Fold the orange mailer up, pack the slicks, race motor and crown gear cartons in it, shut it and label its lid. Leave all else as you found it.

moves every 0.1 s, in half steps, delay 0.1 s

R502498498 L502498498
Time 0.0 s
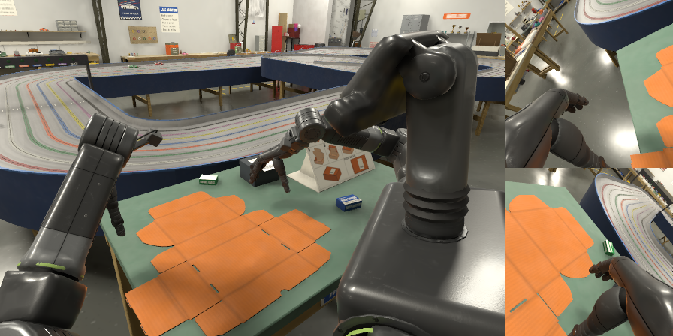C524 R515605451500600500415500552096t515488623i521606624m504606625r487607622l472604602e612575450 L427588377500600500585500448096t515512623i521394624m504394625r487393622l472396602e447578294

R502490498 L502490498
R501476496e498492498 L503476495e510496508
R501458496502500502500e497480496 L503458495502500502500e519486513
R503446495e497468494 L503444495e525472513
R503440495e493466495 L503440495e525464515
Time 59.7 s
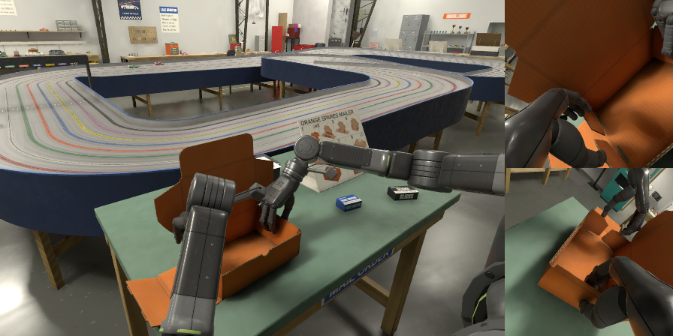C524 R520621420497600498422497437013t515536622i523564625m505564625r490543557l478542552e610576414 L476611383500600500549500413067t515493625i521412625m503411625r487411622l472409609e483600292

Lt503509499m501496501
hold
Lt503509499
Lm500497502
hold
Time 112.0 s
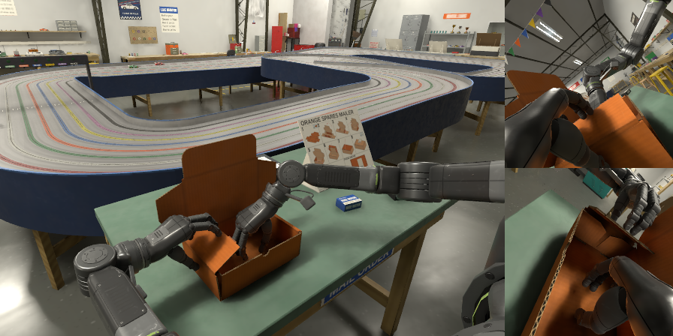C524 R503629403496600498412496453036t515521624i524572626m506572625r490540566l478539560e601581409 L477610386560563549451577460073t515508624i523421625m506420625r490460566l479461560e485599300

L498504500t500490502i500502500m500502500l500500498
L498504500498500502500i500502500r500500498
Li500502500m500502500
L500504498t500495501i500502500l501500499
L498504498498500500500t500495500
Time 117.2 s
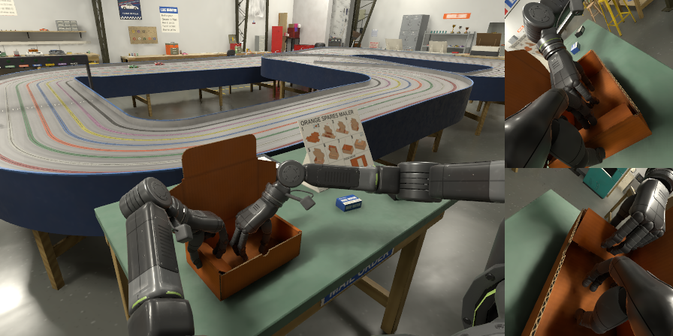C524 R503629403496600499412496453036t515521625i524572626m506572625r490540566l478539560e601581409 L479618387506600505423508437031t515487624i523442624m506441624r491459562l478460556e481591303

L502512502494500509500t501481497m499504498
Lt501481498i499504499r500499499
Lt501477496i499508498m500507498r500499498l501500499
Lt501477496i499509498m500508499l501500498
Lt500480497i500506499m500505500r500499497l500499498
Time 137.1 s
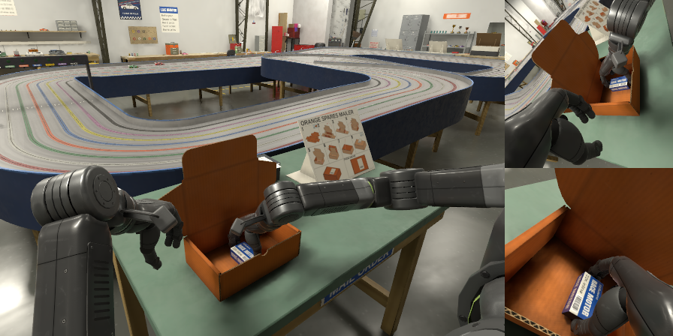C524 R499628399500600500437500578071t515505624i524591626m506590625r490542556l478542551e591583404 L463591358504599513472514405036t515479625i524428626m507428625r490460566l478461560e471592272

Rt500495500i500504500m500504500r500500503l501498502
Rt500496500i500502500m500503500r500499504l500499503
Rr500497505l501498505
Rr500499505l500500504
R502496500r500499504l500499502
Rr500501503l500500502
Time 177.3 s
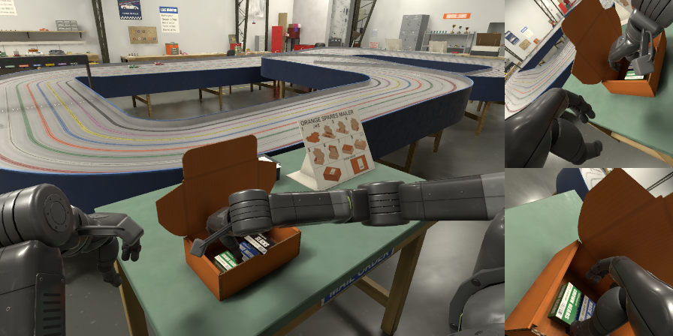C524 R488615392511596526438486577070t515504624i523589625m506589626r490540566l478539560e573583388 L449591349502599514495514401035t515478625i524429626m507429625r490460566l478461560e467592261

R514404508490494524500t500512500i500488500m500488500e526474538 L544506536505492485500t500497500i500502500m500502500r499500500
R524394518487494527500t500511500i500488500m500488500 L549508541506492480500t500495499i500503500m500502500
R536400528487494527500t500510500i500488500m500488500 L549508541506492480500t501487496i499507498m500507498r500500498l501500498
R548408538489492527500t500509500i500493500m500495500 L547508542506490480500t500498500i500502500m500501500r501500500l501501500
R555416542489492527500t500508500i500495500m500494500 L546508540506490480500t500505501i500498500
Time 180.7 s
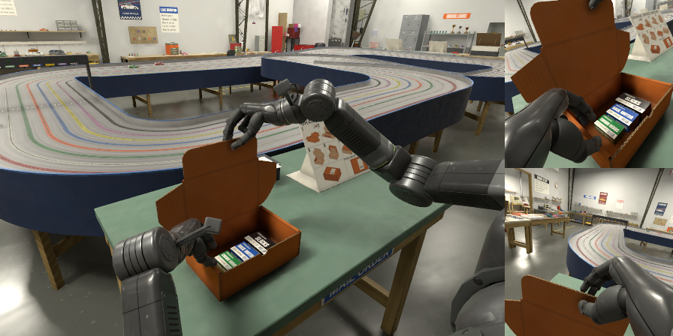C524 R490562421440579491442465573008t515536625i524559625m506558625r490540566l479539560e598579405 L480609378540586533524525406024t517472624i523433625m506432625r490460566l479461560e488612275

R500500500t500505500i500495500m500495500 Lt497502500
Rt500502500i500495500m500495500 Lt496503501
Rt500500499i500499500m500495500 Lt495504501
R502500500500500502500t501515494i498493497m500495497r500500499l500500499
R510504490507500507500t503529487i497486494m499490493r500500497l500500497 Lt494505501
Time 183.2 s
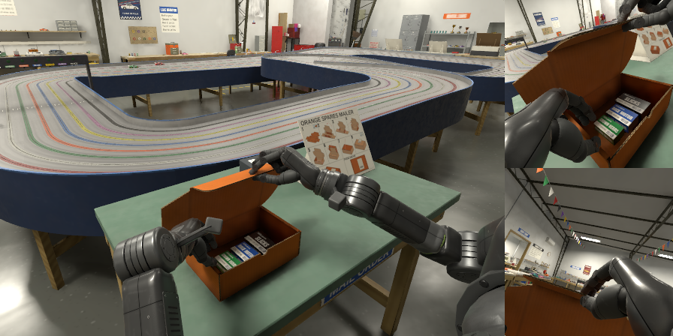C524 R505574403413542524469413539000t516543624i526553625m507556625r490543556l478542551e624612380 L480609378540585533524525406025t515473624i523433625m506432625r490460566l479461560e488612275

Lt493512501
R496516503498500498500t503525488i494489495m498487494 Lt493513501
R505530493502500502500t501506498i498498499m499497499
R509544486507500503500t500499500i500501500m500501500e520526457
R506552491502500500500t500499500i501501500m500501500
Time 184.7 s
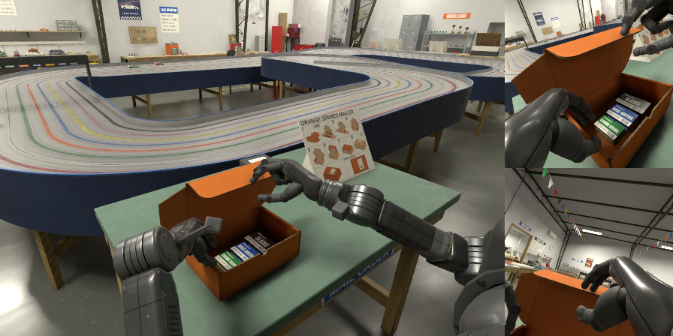C524 R507578401415548521464418545028t515526624i524567625m505571624r490540565l478539557e625612381 L480609378540585533524525406026t515473624i523433625m506432625r490460566l479461560e488612275

R524464487486500492500l500500502 L497504496
R547488509478502492500m500498500 L490476490500496498500e496496503
R563508539470504492500l501500502 L478450480499492496500e488492502
R572516555466504492500m501500500 L466440474502482489500t500499500
R570518558464504493500m501499501 L460454471503476485500t505490499
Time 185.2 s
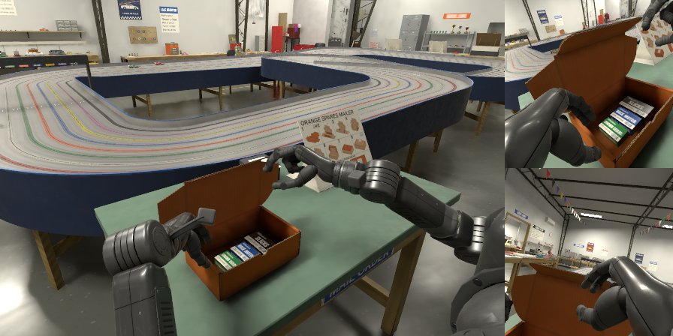C524 R520577408420559510460434563027t515526624i524567625m505569624r490540566l479539560e635605388 L475600374542583537533523409037t510484625i523433625m506432625r490460566l479461560e486610275

R563520563464506493500 L452466471502472481500t506489499
R552522569466506492500 L444472474502472481500t504492499
R539526574466504492500 L438476486502472481500
R530526582466504492500 L436480498502470481500
R523528585466506492500e520450531 L435482511502470481500
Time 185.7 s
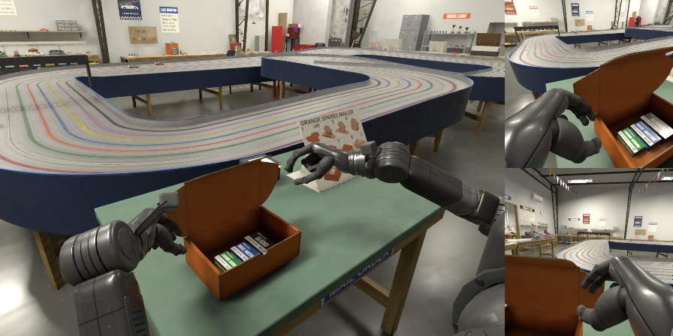C524 R530583424424564496459456580026t515526624i524567625m506568625r490540566l479539560e649594394 L462594371544576548556519419027t515474624i523433625m506432625r490460566l479461560e484609273

R517530586466506492500e506456529 L437484520503472483500
R506530582466506492500 L442488528503472483500
R495526578466506492500 L450490536502470481500
R475522568466504492500 L462496546502470481500
R465516552470504494500 L474500546501474485500
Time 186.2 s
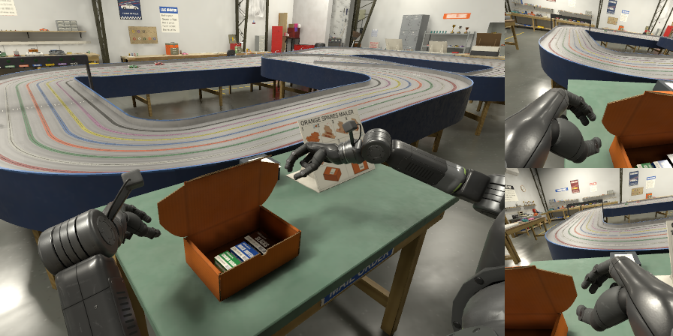C524 R529591445428566477461488591026t515526624i524567625m506568625r490540566l479539560e644586402 L447591381542567562578508438026t515474624i523433625m506432625r490460566l479461560e484607282

R473508528481502496500 L487500529502484491500
hold
hold
hold
hold
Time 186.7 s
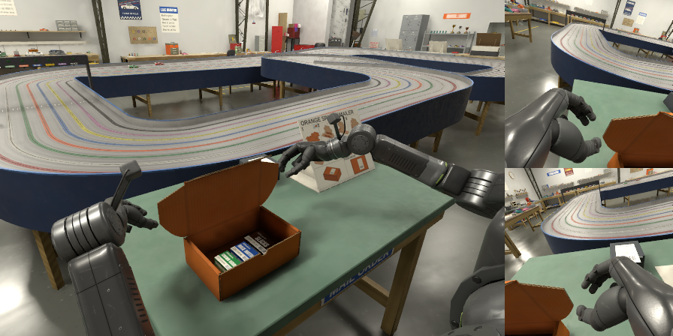C524 R527591447429565474461494592026t515526624i524567625m506568625r490540566l479539560e639585403 L446591383540565564581507442026t515474624i523433625m506432625r490460566l479461560e485607285

hold
R498500498 L500500498
hold
hold
L500498498
hold
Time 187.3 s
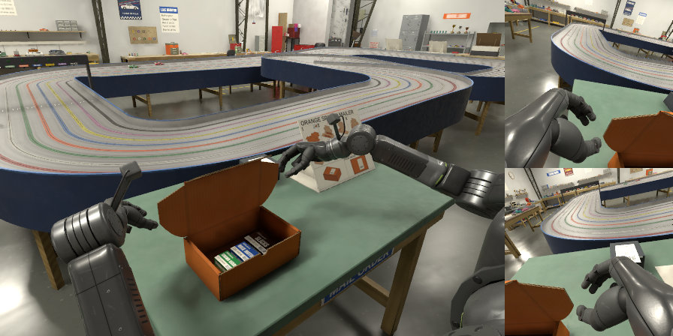C524 R526592447429565475461494592026t515526624i524567625m506568625r490540566l479539560e638586403 L446592383540565564581507442026t515474624i523433625m506432625r490460566l479461560e485607285

Ri500499500m500499500 Lm500501500
R490498492500502500500t500504500i500495500m500495500 L511498506498500500500t500496500i500504500m500504500
R476496480498502498500 L524498518498498498500
R464496472t500504500i500495500m501495500 L534496526497498496500t500496500m500504500
R464496472498502498500t500504500i500495500m500495500 L536496528t500496500i500504500m500505500
R475498478t500504500i500495500m500495500 L526498519498498498500t500496500
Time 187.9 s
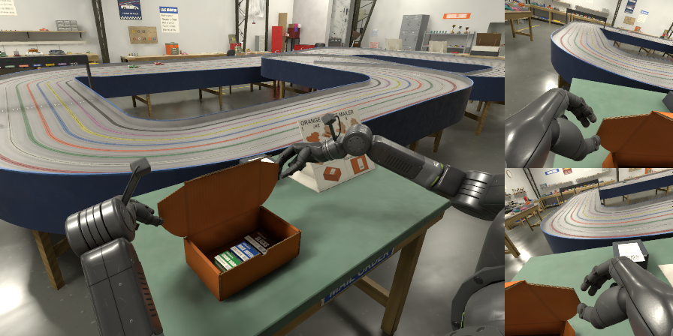C524 R521592443429566474463496593016t515531624i524561625m506562626r490540566l479539560e633587404 L452591388541566564582505443017t515469624i523437625m506438625r490460566l479461560e487607289

R488498488t500504500i500495500m500494500 Lt500496500i500504500m500505500
R499498496t500504500i500495500m500495500 L502498500500500500500t500496500i500504500m500505500
Rt500504500i500495500m500494500 Lt500496500i500504500m500505500
Rt500504500i500495500m500494500 Lt500496500i500504500m500505500
Rt500505500i500496500 Lt500496500i500504500m500505500
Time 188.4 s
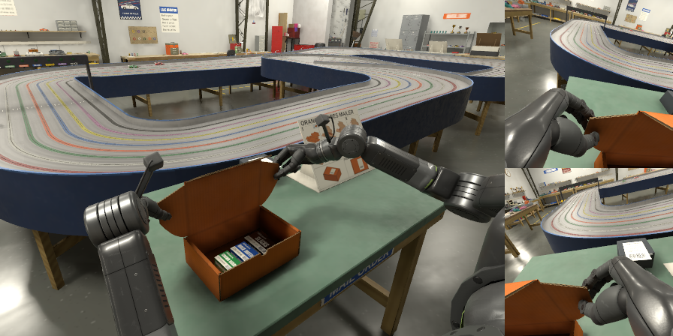C524 R519592442429566475463496593004t515536624i524554626m506554626r490540566l479539560e632588403 L453592389541566563582504443006t515464624i523443625m506444625r490460566l479461560e487607290

R502498491500508500500t501509497i498496498m500495497r500500499l500500499 L507498495500492500500t499500500i500504500m499500500
R505500483500518500500t502523490i497490495m499489493r500500497l500500497 L514500489500482500500i500505500m500499499
R506500476498526500500t504534482i496485492m498483489 L520500486500474500500t500496499i500501500m500503499
R505498475498528500500t505533481i496485492m498482488r500500497l501500497 L522498486502472500500t502482494i498506497m500511496r500500498l500500498e529522494
R505498473500528500500t505533482i497483492m498481488r500500497l501501498 L522498488502474498500t504469486i497512494m498517492r500500497e518516488
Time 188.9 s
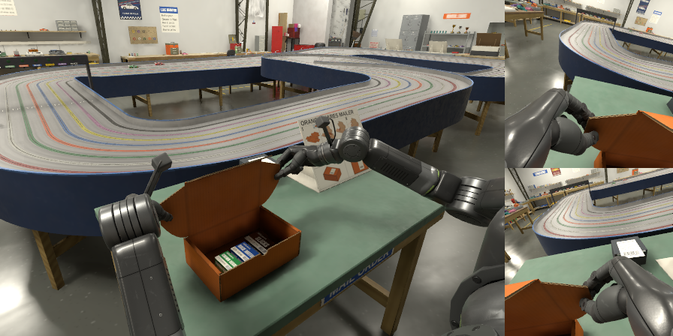C524 R520592439426566483475496597000t514540623i520551624m507553626r490540563l479539557e632592401 L455592388532566568589504454001t514462624i523448625m507445626r490460566l479461560e492611289

R504500471500526500500t506532483l501501498 L524500487502474498500t506464481i497515492m498520488l501500497e516514489
R502500469498524502500i496484492m498480488r500500497l500500498 L526498489500476498500t506467482i497515492m496521487r500500497l501499497e515512491
R500500467498524502500l500500498 L531498490500476500500t507467482i495515492m495522487r500500497e513510491
R496500460498528500500t507532483r500501497l500500498 L539500492500472500500i492513493m497523486r500500497l501499498e513508495
R490502449498534500500 L550502496502468498500t510468483i494514493r500500497l500500498e521510504
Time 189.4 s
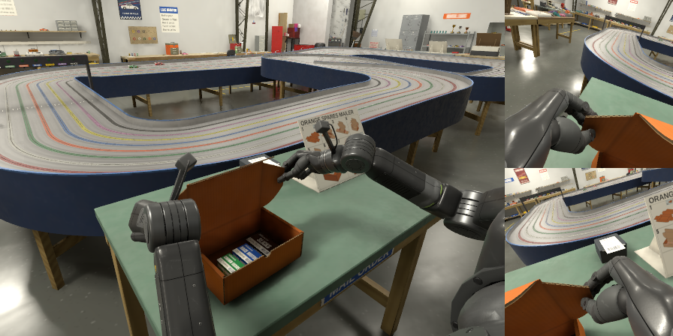C524 R522592433424565503501497600000t513540623i520551625m507553625r490540559l479540553e628598396 L461591384513565575598504479000t510457623i522448624m506445626r490460561l479460555e495614286

R481502443498536502500i499482491r500501498l500501498 L560504503501466496500t512469483i498517492l500500498e525508515
R475502444498534502500 L561504511502466498500r500499497l500500498e524504528
R468500449498530500500m498484490r500501498e420518479 L556502518500468498500e515496536
R463500454498526500500e421510481 L550502525500474498500i498519491l500499498e508490541
R458500461498518500500t502535481m498485491r499501499l500501499 L543502530500480498500t509467482m498520488r499499499e499484539
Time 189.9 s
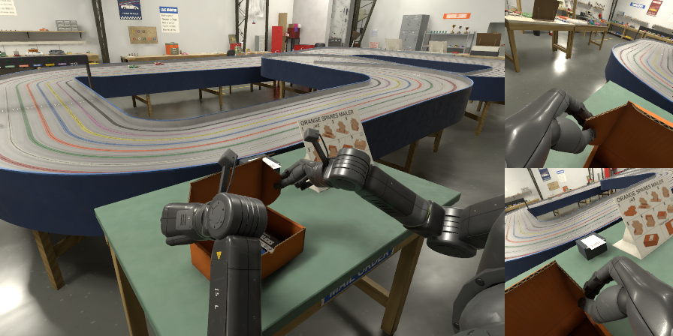C524 R519592424427564524529497596000t518538624i521553625m506550624r490541557l478541551e611604390 L471592385493564576600503507000t514459624i521445625m507447625r490459557l479460552e500614292

R457502468498510500500t501535481i498481491m499486491r499502499 L537502532502488498500e490480533
R471502479498496500500t498534482 L525498522502502498500t502466481i495520490m498518489r499499499l500499499e472480512
R492504491498484500500t500535481i498478490m499484490 L507500505500516498500t499465480i494521490r500498499e462488485
R509502502498478500500 L494498491500522498500
R518500507498476500500 L485496485502524498500
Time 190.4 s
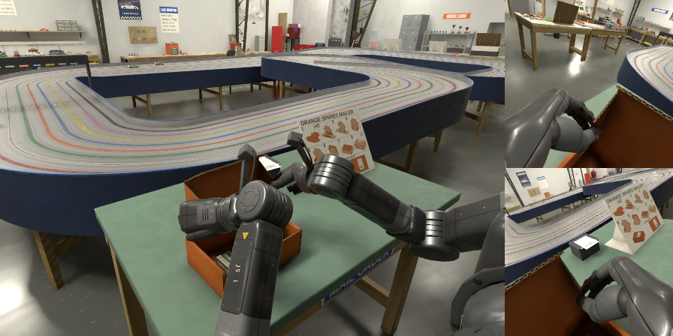C524 R516592422429564530536496593000t522540624i523557627m505550624r490543556l478542551e608604389 L473592388487565575599504514000t522459624i522443626m506448625r490458556l478458551e494611293

R522500520498470500500 L472498483502530498500
R527500535498462500500 L456500482500536498500e448484433
R523500532498468500500 L461496487500530500500t499466481i496518492
R514500518498482500500i497481491 L478496492502516500500
R503500504 L495498497
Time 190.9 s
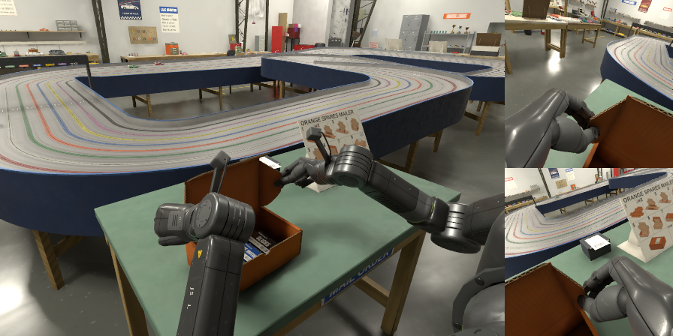C524 R521592428425565513514497599000t521541623i522554626m505550624r490543556l478542551e623601394 L466592384504565576600504491000t520458623i522445625m506448625r490457556l478458551e485608281

hold
hold
R502500502500496500500t500522490i499487495m500489494 L497498496500504498500t500477489i500512495m499513493
R503500504500492500500t500505498i500497499m500497499 L495498497500508498500t500494498i500503499m500503499
R505500503500488500500t500499500i500501500m500501500 L493498495500514500500t500501500i500499500m501499500
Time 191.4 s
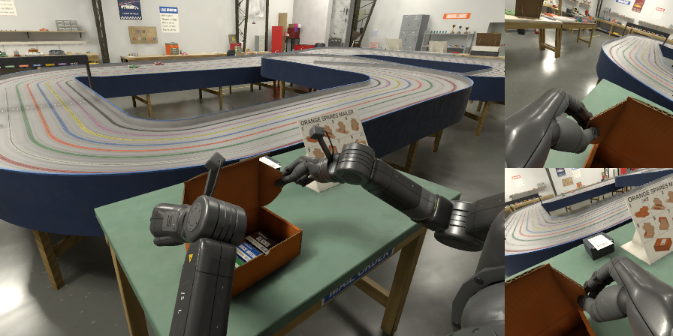C524 R521592428424565510510497599000t521540623i522554626m505550624r490543556l478542551e624601394 L465592384508565576599503488000t520459624i521445625m505448625r490457556l478458551e484608279

R511500502500482500500t500499500i499501500m500502500 L494498491500518500500t500501500i499498500m501498500
R526500499500474500500t500499500i499502500m500502500 L495500473498524500500t500501500i499498500
R540498494500470498500t499498500i499502500m500503500 L496498460498530502500t500502500i499498500m500498500
R534494497505466495500t498493500i500508499m500509500r500499502l500499501 L494494467497534507500t499507500i500493500m500492500r500501502l500501501
R517488505510466490500t496487500i501512499m500515500r501496503l501497503e545456524 L491492485494534511500t497513500i502488500m500486499r500503503l501502505
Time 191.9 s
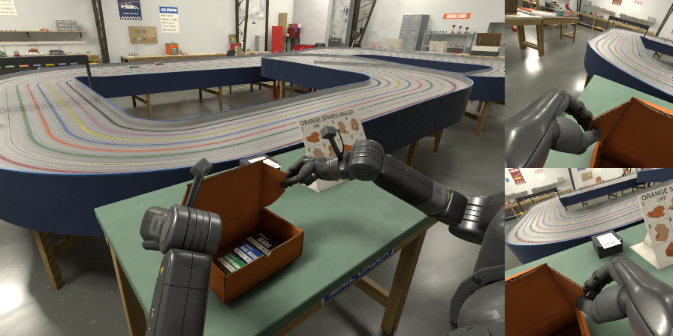C524 R527592428425566496491496600003t521537624i521557626m505554624r490543556l478542551e637596396 L465592379521566572595504469004t520462624i520442625m506444625r490457556l478458551e478604268

R504490511512466488500t496483501i502516500m501518501r500499505l500499504e528454527 L487492498491534514500t497517500i502483500m500483500r500501505l500501504
R501492514512466488500t496483501i502516500m501517501r500499504l500499503e519456525 L486492503491534516500t497517500i502483500m500483500r500501503l501502504
R498494513512466488500t497489500r500500507l501499506e512462522 L486492503491534516500t498512500i502490500r500500502l500501504
R498492513512468488500m500506500 L488492502491534516500m500495500r500499504l501501504
R498492513514468487500 L489494504491532514500r500500504l500499503
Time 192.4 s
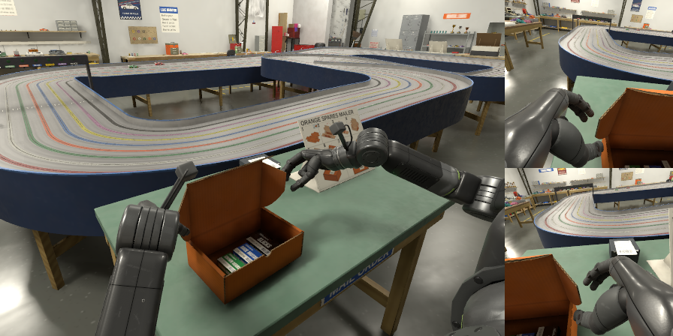C524 R528591430436574482461489592046t516516624i523577625m506577625r490540563l479539557e642585403 L462591378532574559580512442046t516483624i523422625m506422625r490459561l478461557e469595265

R497492515513468485500m500501500 L487492509489530516500r500500503l501500502
R491492516515470485500 L486494513487530519500l500500501
R487492517515472483500 L487492515487530519500r500501501
R489494516515472481500 L487492515487528519500
R489490516517472480500 L487492515485528519500r500501501
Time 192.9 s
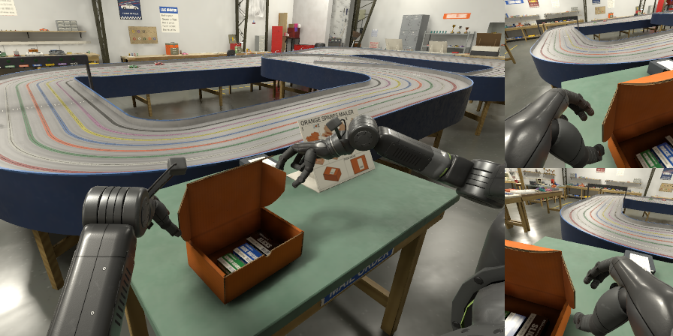C524 R526590434452585477437485576048t515515624i523578625m506578625r490540566l479539559e636578408 L458590380534585541560515421048t516485624i523422625m506422625r490459565l478461560e464586271

R487492517519472482500 L487492517486528521500
R483494518519472482500 L488494521488526523500
R478496514519474482500 L491494526488526525500
R476494511519476484500 L497494527490524524500
R482494503515484491500 L500494518495516515500
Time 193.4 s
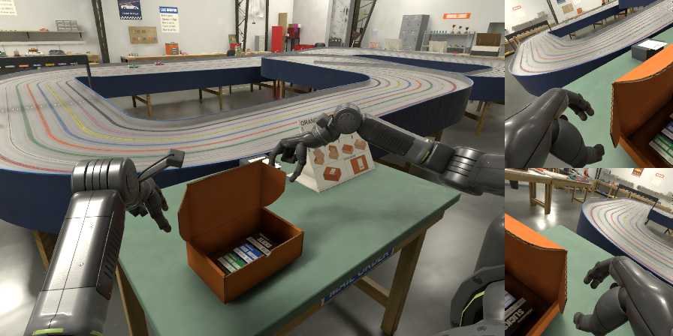C524 R522590439472594482418487556048t515515624i523578625m506578625r490540566l479539559e626572411 L455590385524594523536514408048t515485624i523422625m506422625r490460566l478461560e461579281

R494496499 L501498506499506506500
R502498498
hold
hold
R492498489500500500500 L515498503500498500500
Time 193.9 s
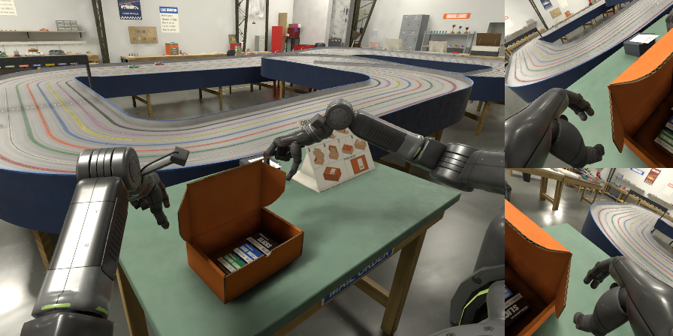C524 R521590439475596485415486552048t515515624i523578625m506578625r490540566l479539559e624572412 L455590387520596521531514406048t515485624i523422625m506422625r490460566l478461560e461579283

R482498481500498500500 L530498506500496500500
R477496474500496500500 L540498508500496500500
R477496474500496500500 L538496509500496500500
R477498474 L535496512
R477498476 L530496517
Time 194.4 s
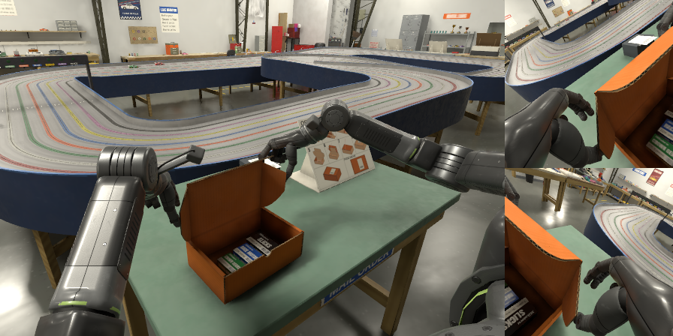C524 R516589435476596484414486550048t515515624i523578625m506578625r490540566l479539559e620573411 L462590389520596522534514407048t515485624i523422625m506422625r490460566l478461560e463580285

R477498478 L526498519
R477498478 L526498519
R475498476 L526498517t501500501
R479498478t501501501 L525498515t501499501
R491504477503500504500t502501501 L523506502502500502500
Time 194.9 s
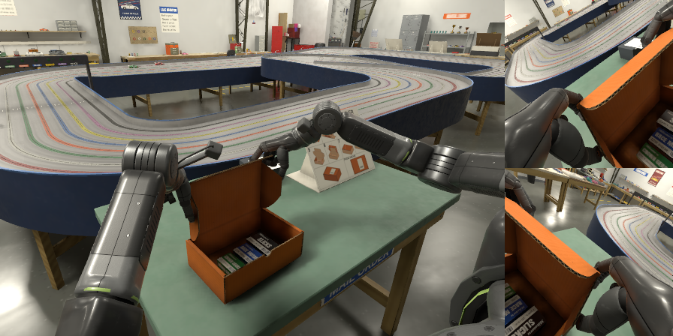C524 R510590429476596484414486550049t514514624i523578625m506578625r490540566l479539559e615573411 L468589394520596522534514407050t514486624i523422625m506422625r490460566l478461560e465580290

R508512478503500506500t502502501 L522514488504500501500
R518516478503500506500t503502500 L520518478507500503500t503498500
R518516478503500506500t503502500e532512496 L518514478507500503500t503498500
R518516478503500506500 L518516478507500503500
R518518476503500506500t503501500 L518518478506500501500
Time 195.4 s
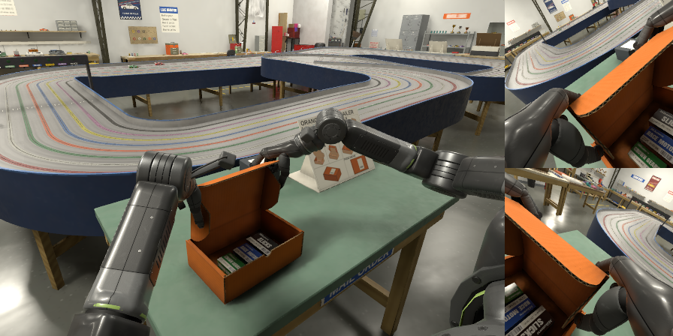C524 R512593424472595487415482549048t514516625i523578625m506578625r490540566l479539559e622577410 L473593391518595525533518408048t514484625i524421625m506422625r490460566l478461560e465585284

R518522478504498509500 L518522478511500502500t503499500e501518463
R516526479506498511500 L516524479513502504500
R519530480507498513500 L516530479513502504500
R516528479509498513500 L517530480515502505500t502499499i500502500
R515532483509498517500t502500499 L515532483520502506500
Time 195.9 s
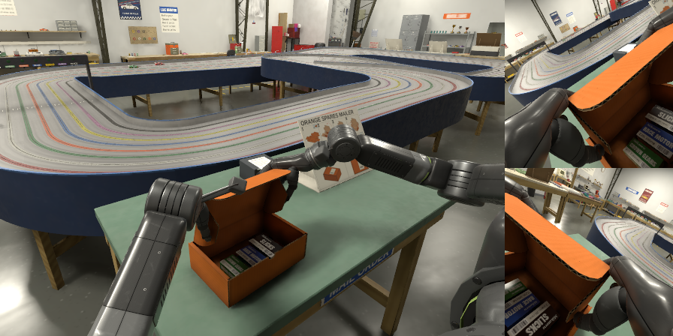C524 R516599420463593490416472547048t516516625i523580625m506578625r490540566l479539559e631583407 L477599386516593534532528409048t515484625i524420625m506422625r490460566l478461560e467591274

R514530487512498522500t501500499i501498500 L511530484524502508500i500503500
R514532489513498524500 L509532484524502508500t502500500
R514530487512498522500 L507530484524502508500
R509520492509498515500 L506520489515502505500i500504500
Rt501500501i499497500 L503510495
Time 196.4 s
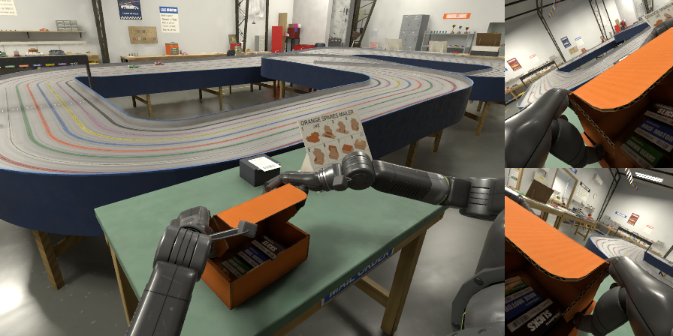C524 R519606417447585499423452541049t516515624i525580625m506578625r490540566l479539559e641590400 L479606383510585552527548417049t516485624i524420625m506422625r490460566l478461560e472598262

R500502500 Lt501500501i500505500
Rt500501501i499496500 L500502500500500500500
hold
hold
R502504502 Lt500498500
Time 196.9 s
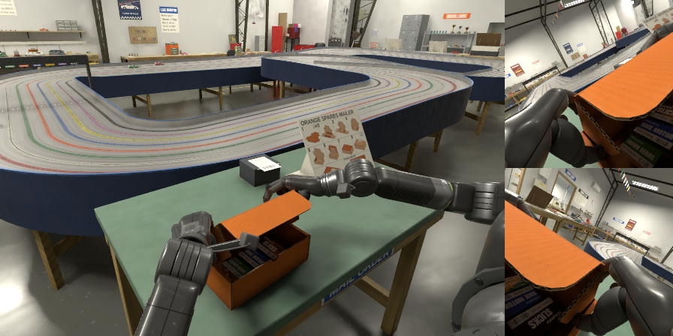C524 R519606417446584499423451541049t515514625i524579625m506578625r490540566l479539559e641590400 L479606383510584553527549417049t516485625i524421626m506422625r490460566l478461560e472598262

R505506505t500502500 L500500500i499505499
R505508505 L498494502
R505506503 L500484500
Rt498501499i499496500 L515460483
L530444464
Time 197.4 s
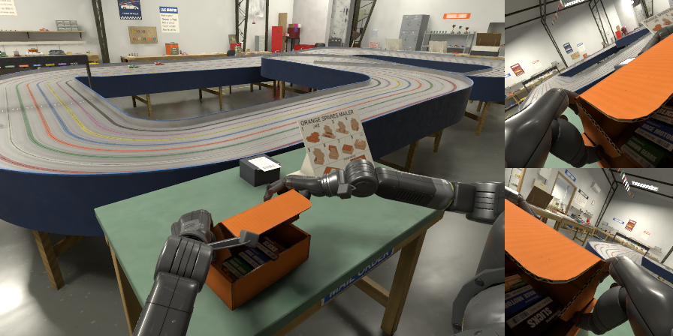C524 R519607417446584499423451541048t516517625i524580626m506578625r490540566l479539559e642590400 L480603382510585552527548417047t514485625i523425625m506422625r490460566l478461560e471597262

R502504500i499495500 L526462468i500498500
Rt499499500i500494500 L515492483502500500500i500496500
L505514495t502498499
Ri500494499 L506518497502500502500t502499499
L504518497i500499501
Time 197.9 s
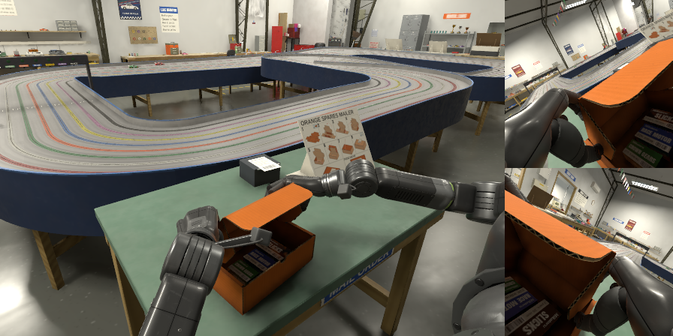C524 R519607417446584499423451541047t514516624i524578626m506578625r490540566l479539559e641590400 L484600378510584554527550417046t515483624i523421625m506422625r490460566l478461560e472597258

Rt500499501 L506518497502498500500t502501500
L506518497502498500500
L506518497i500503500
R502498500t500498500i500498500 L504514497t502501501
R502492500t500497500 Lt501502501i500505500
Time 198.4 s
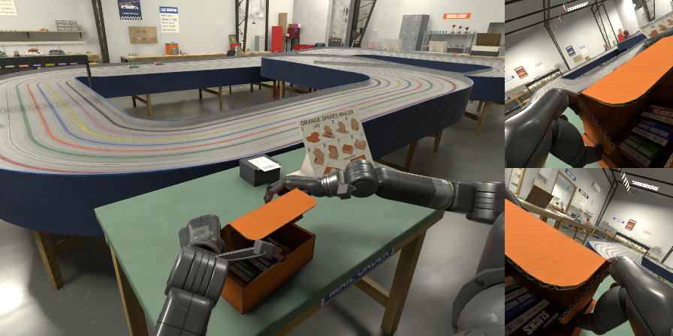C524 R520607417447585499423452541045t515517625i524575625m506578625r490540566l479539559e641590400 L484604377509583555527551418049t515484624i524418626m506422625r490460566l478461560e474600256

Ri500501500 Li500506500
Ri500502500
Rt501499500i500503500 Li500506499
Li500506499
Lt501499500i500506499
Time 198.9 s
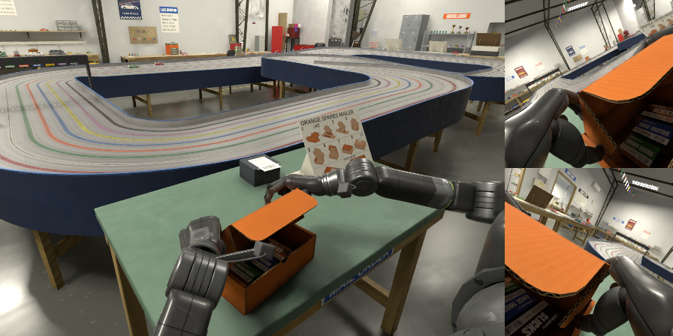C524 R520606417447585499423452541049t514514625i524577625m506578625r490540566l479539559e642590400 L484604377509583555528551418050t515486625i524421625m506422625r490460566l478461560e474600256

R500498500t502500500i500501500
R503496506t502494499i500506500m500506500 Li500505500
R511492514t502487499i500512500m500511500
R526472519495500493500t501486499i500510500 Lt500498500
R541442514488498480500t501488500 Li499506500
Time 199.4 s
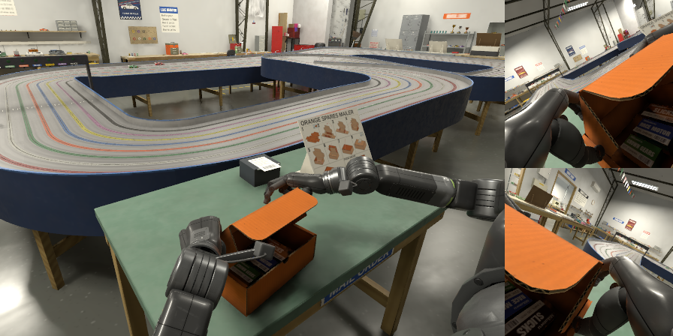C524 R522605420448585498422453542069t516504624i524588625m506587625r490540566l479539559e643586402 L484605377509583555528551418049t515486625i524421625m506422625r490460566l478461560e474600256

R547412501482494471500t500498500
R540400484479494467500t499503501 Li499506499
R522404465477494468500t499505500 Lt501498499
R496418450477494468500 Lt501497499
R471440434479492465500
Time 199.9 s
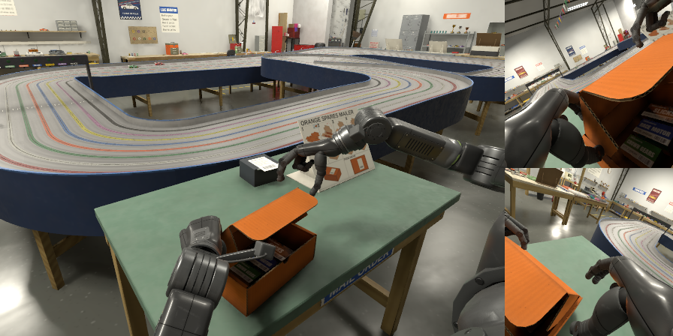C524 R530582413475595479411486543070t515504624i524589625m506589625r490540566l479539559e639570411 L485604377509583555528551418048t515485624i524422625m506422625r490460566l478461560e474600256

R444460423479494465500e383460529
R429478418479494465500 Lt501498500
R423486417479494467500 Li499505500
R430500422482494471500
R443522436485496476500 Lt501498501
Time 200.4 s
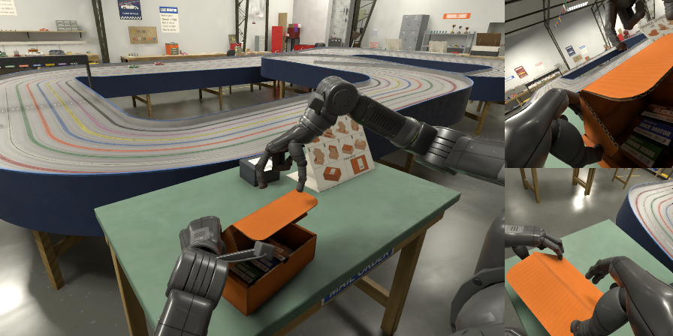C524 R515578394502593464409517538070t515504624i524589625m506589625r490540566l479539559e608562414 L484605377509583555528551418047t515484624i524422625m506422625r490460566l478461560e474600257

R464538452491498483500
R490544471495500495500 Lt501499501
R508536488501500506500
R515526491505500513500 Lt501500500
R515516491507500515500 L500498502494506503500
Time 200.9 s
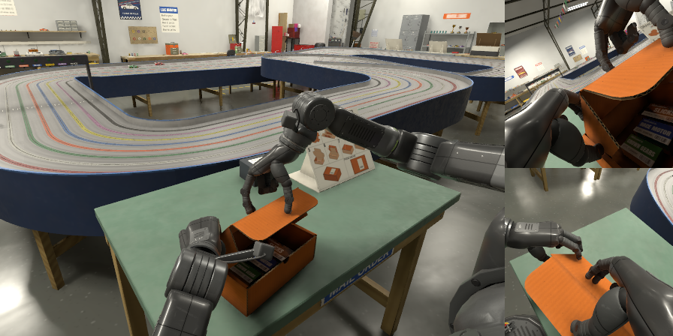C524 R512587387505592461409521537070t515504624i524589625m506589625r490540566l479539559e604566412 L484605377509583555528551418047t515484625i523422625m506422625r490460566l478461560e474600256

R512514489507500515500 L493494505485514507500
R512516489507500515500t499500501 L488488511476522513500i500503499
R514518489507500517500 L486486511474524513500t500501500i500501500
R516520489508500519500 L486486511474526513500i501497500
R516520487508500519500 L488488511474524511500i501496501
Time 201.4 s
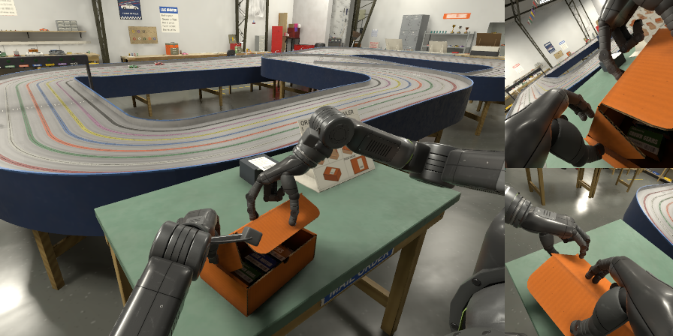C524 R514591385492594467408505538071t515504625i524589625m506590625r490540566l479539559e613572411 L481604379509593537508536407046t516484625i523425625m506422625r490460566l478461560e464588264

R512516489505500515500m501500500 L490488512474524513500
R507508495t500502500i500497500m500498500 L492492512474526513500t499500500i500498500
R504502497501500504500t500506500i500495500m500496500r500500498l500501499 L492494512474526513500
Rr500500497l500500498 L491498514474524511500
Rm500495500l500500497 L485502519478522510500
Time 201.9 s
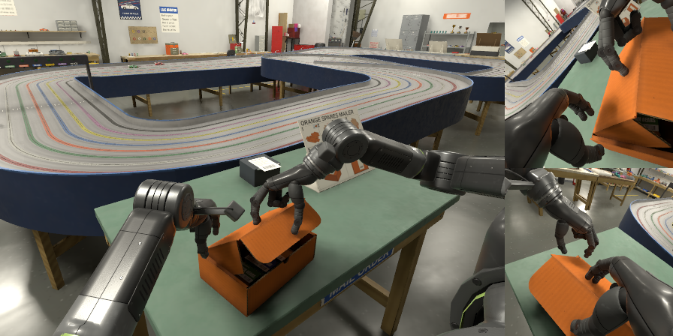C524 R515593384484594469408497538067t515506625i524586625m506589625r490540564l479539558e617575410 L478603381505599513485513402048t515485625i524422625m506422625r490460566l478461560e460579278

Rt500505500i500496501m500495500r500500497l500500497 L475510529483518509500
Rt500505500m500495500r500500497 L472534536489512506500
R502500498t500502500i500498500l501501498 L476566535
Rt499500500m500498500r500501498l500501499 L488574521
Rt499499500r500501500 L500554502
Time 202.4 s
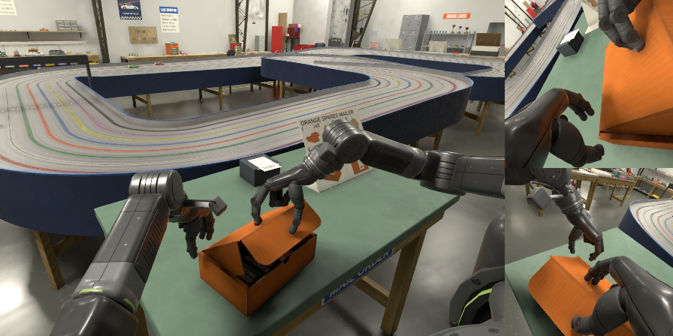C524 R515593384484594469408497538062t516509625i524584625m506587625r490540560l479540555e617575410 L472614388502600503475503403048t515485625i524422625m506422625r490460566l478461560e463580288

Rt499498500i500501500m500499500l500500501 L507526495
Rr500500502 L505510495
Rt500498500r500500502l501500502 L502502498
Rr500500502
Rm500499500r500500502l500500502
Rt499499500
